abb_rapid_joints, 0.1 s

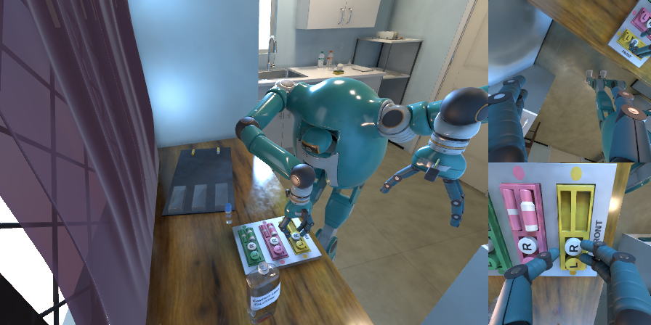R joints 102 12 -79 75 -98 84 109, 435 133 58, 0 0 -100, -91 42 0, 30, tips 0 -24 146, 12 24 146, -12 23 146. L joints 56 123 -24 120 -58 87 -61, 340 398 303, 0 0 -100, 0 -100 0, 126, tips 0 75 145, 12 -74 147, -12 -74 147. Torso joints 430. Base. Camera 935 433 689, -57 -63 -53, -73 68 -2
T_ROB_R: MoveAbsJ [102.2,11.8,-78.6,74.7,-98.5,83.6,109.1], vmax, fine, tool0;
T_ROB_R: g_MoveTo 30.3;
T_ROB_R: Set_thumb [0.0,-24.0,145.6];
T_ROB_R: Set_index [11.5,23.7,146.3];
T_ROB_R: Set_middle [-11.5,23.1,146.3];
T_ROB_L: MoveAbsJ [55.8,123.3,-24.2,120.3,-57.8,87.0,-61.1], vmax, fine, tool0;
T_ROB_L: g_MoveTo 126.1;
T_ROB_L: Set_thumb [0.0,75.1,145.4];
T_ROB_L: Set_index [11.5,-74.1,146.5];
T_ROB_L: Set_middle [-11.5,-74.1,146.5];
Set_torso [430.3];
Set_base [0.0,0.0,0.0];

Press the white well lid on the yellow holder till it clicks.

T_ROB_R: MoveAbsJ [102.1,12.4,-78.5,72.8,-98.2,83.4,106.7], vmax, fine, tool0;
T_ROB_R: g_MoveTo 30.1;
T_ROB_R: Set_thumb [0.0,-23.4,145.6];
T_ROB_R: Set_index [11.5,23.9,146.3];
T_ROB_R: Set_middle [-11.5,22.6,146.2];
T_ROB_L: MoveAbsJ [55.9,123.4,-24.3,120.4,-57.8,86.9,-61.1], vmax, fine, tool0;
